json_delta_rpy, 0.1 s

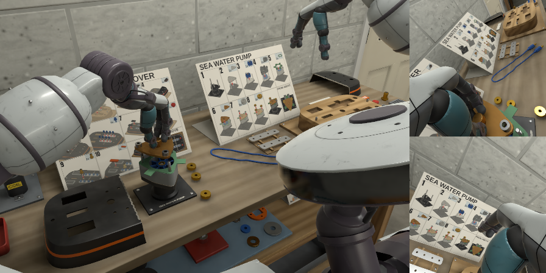R 752 -379 344, 0 0 -100, 100 0 0, 119, tips 21 -12 152, 30 128 154, 6 128 154. L 686 142 183, 3 -3 -100, -70 72 -4, 14, tips 22 -41 153, 34 -75 155, 9 -75 155. Camera -56 305 632, 80 -33 -51, -39 -92 -2

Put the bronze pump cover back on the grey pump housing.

{"left": {"position": {"x": -1.2, "y": -0.2, "z": -0.4}, "grip": 0.00}}
